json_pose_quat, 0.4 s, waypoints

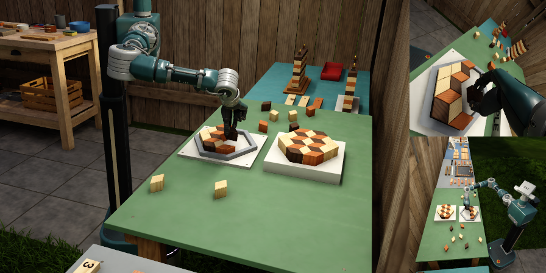R 396 -442 89, 0 0 -100, 36 93 0, 30, tips 15 24 124, 24 69 125, 6 69 125, -10 42 56, -22 42 51. Base. Camera 298 -1746 650, 1 91 -41, 100 0 1
{"arm": {"position": [0.396, -0.442, 0.089], "rotation": [0.001, -0.181, -0.983, -0.002], "gripper": 0.030, "thumb": [0.015, 0.024, 0.124], "index": [0.024, 0.069, 0.125], "middle": [0.006, 0.069, 0.125], "ring": [-0.010, 0.042, 0.056], "little": [-0.022, 0.042, 0.051]}, "base": [0.000, 0.000, 0.000]}

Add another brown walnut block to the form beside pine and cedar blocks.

{"arm": {"position": [0.395, -0.441, 0.073], "rotation": [-0.013, -0.181, -0.983, 0.004], "gripper": 0.015, "thumb": [0.016, 0.035, 0.122], "index": [0.023, 0.062, 0.124], "middle": [0.006, 0.065, 0.124], "ring": [-0.011, 0.042, 0.057]}}
